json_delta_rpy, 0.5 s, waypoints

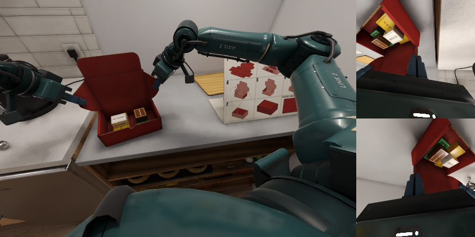R 534 -129 1029, 43 38 -82, -69 72 -3, 2. L 533 134 1029, 44 -39 -81, 68 73 2, 2. Base. Head -24 44. Camera 104 -33 1263, 66 -29 -69, -41 -91 0

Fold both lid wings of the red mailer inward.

{"right": {"position": {"x": -6.0, "y": 26.0, "z": -4.5}, "rotation": {"roll": 3.5, "pitch": -2.8, "yaw": -32.2}, "grip": 0.00}, "left": {"position": {"x": -6.9, "y": -28.2, "z": -5.2}, "rotation": {"roll": -3.2, "pitch": -2.1, "yaw": 31.7}, "grip": 0.00}, "base": {"forward": -0.1, "left": -0.4, "turn_left": 0.0}}
